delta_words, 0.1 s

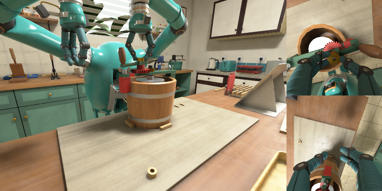R -201 10 422, -2 100 1, -78 -2 62, 29, tips 0 -24 145, 12 22 146, -12 22 146. L -11 -2 556, -1 100 -1, -96 -1 -28, 24, tips 0 22 146, 12 -18 146, -12 -19 147. Base. Camera 296, 0 28 96, 100 0 0

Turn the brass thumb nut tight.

R right 0 open 1t500499501i500500500m500500500 L right 1 away 1 cw 28 close 15t500481493i500511496m500514495 B500500500
